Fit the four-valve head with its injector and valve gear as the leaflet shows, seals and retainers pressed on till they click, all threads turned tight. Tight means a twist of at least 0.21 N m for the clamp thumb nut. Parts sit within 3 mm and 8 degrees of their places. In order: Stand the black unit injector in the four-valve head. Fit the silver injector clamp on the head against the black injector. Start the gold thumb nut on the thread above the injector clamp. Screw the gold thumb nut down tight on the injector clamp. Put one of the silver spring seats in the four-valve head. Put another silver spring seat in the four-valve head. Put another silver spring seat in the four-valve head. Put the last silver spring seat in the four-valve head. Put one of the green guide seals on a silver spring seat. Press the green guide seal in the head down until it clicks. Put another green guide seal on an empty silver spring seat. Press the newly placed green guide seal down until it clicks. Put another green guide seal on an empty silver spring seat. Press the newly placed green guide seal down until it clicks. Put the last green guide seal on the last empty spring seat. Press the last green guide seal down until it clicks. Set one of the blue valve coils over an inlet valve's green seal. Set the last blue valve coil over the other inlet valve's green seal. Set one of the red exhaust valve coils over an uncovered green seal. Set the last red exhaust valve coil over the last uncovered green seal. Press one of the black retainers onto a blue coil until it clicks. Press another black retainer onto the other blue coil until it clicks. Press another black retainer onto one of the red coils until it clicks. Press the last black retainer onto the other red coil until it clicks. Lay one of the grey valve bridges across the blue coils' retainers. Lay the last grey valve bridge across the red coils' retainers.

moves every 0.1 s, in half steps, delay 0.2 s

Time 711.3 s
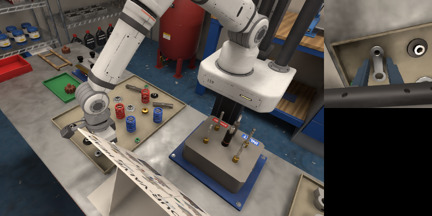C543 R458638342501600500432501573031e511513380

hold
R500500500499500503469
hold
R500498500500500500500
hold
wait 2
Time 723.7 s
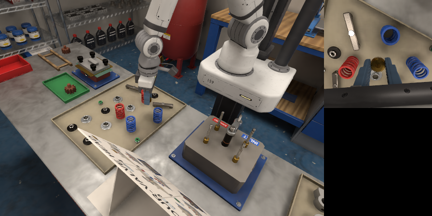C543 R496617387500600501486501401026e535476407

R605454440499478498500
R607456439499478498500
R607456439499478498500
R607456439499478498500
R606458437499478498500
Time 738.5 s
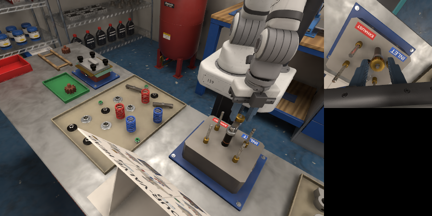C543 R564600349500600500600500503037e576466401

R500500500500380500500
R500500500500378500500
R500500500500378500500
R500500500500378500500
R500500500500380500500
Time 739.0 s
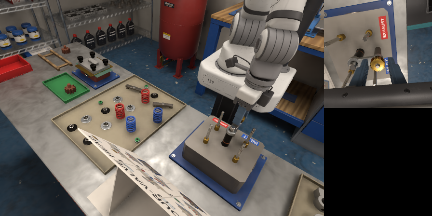C543 R564600349500600500552500585037e576466401

R500500500500380500500
R498500501501378502500
R498500501501378502500
R500498500502378499500
R500498500502378499500
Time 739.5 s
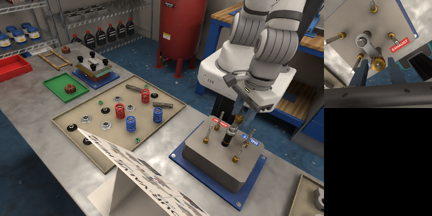C543 R564600349500600500447500585037e576466401

R500500500500378500500
R501500502500378500500
R500500500500380500500
R500500500500380500500
R500500500500378500500
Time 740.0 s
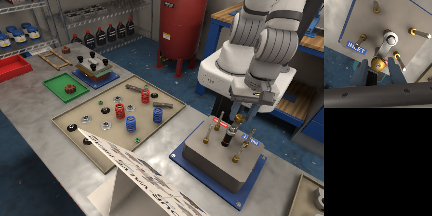C543 R564600349500600500400500490037e576466401

R500500500500378500500
R500500500500378500500
R500500500500378500500
R500500500500378500500
R500500500500380500500
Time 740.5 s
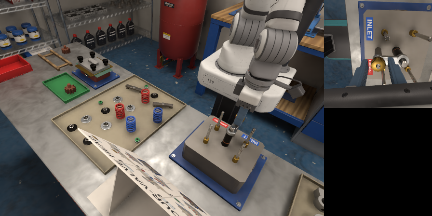C543 R564600349500600500464501407037e576466401

R500500500500380500500
R500500500500378500500
R500500500500378500500
R500500500500404500500
R500498500500452500500
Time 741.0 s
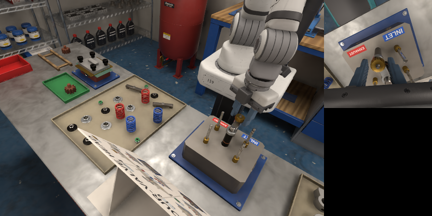C543 R564600349500600501567500426037e576466401

hold
hold
hold
R500500500500500500463
hold
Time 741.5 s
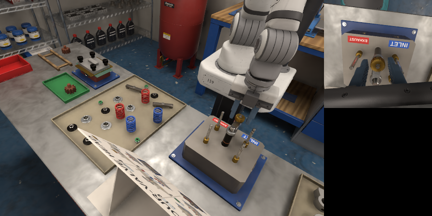C543 R564600349500600501587500451037e576466401

hold
hold
hold
hold
R500500500500526500500
R500500500498568501500
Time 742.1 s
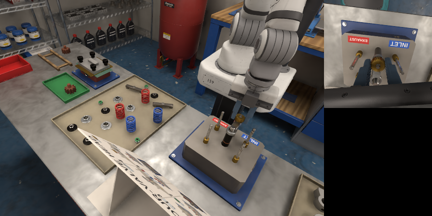C543 R564600349500600501587500451026e576466401

R500500500498600501500
R500500500500612500500
R500500500500612500500
R500500500500612500500
R500500500500612500500
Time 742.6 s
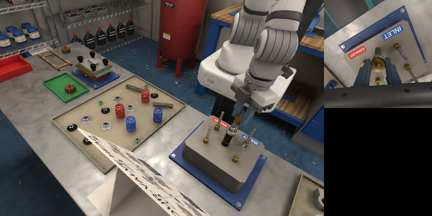C543 R564600349500600501523500403026e576466401

R500500500500614500500
R500500500500614500500
R500500500500614500500
R500500500500612500500
R500500500500612500500
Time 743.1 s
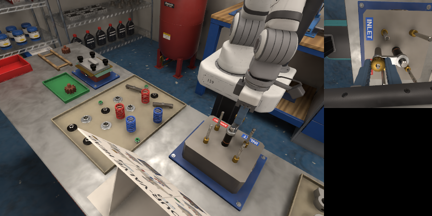C543 R564600349500600501428501430026e576466401

R501500502500612500500
R501500502500614500500
R501500502500614500500
R501500502500612500500
R501500502500612500500
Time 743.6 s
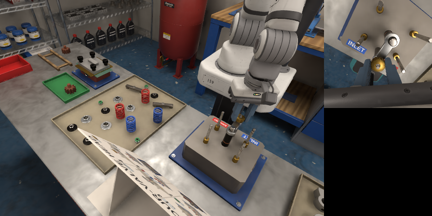C543 R564600349500600500403500526026e576466401

R501500502500614500500
R501498502500614500500
R503498501500612500500
R503498501500612500500
R503498501500612500500
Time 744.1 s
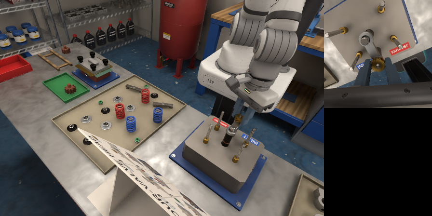C543 R564600349500600500472500596026e576466401

R503498501500614500500
R502498499500614500500
R502498499500612500500
R502498499500612500500
R502498499500612500500
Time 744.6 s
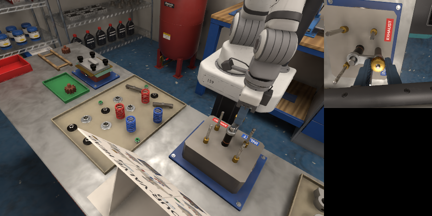C543 R564600349500600500568500574026e576466401

R502498499500614500500
R502498499500588500500
R502498499500544500500
hold
hold
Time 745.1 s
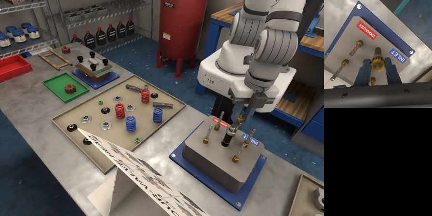C543 R564600349500600500600500502026e576466401

R502498499500500500511
hold
hold
hold
R498500501500490500500
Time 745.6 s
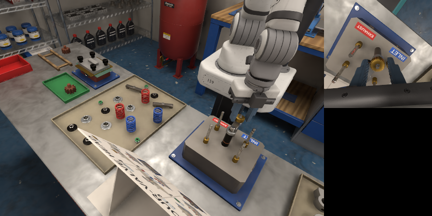C543 R564600349500600500600500501037e576466401

R500500500500450500500
R500500500500406500500
R500500500500384500500
R500500500500380500500
R500500500500378500500
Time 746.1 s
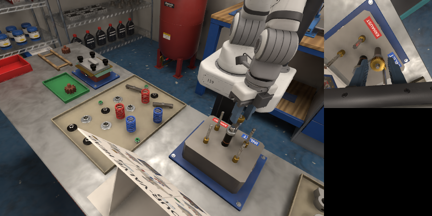C543 R564600349500600500584500555037e576466401

R500500500500378500500
R500500500500378500500
R500500500500378500500
R500500500500380500500
R501500502501380502500
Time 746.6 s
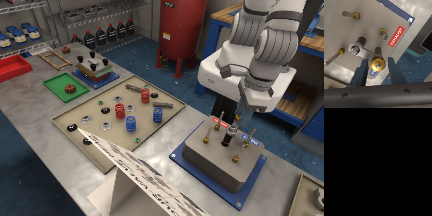C543 R564600349500600500477500597037e576466401

R501498502501378502500
R500498500502378499500
R500500500502378499500
R500502500500378500500
R500500500500378500500
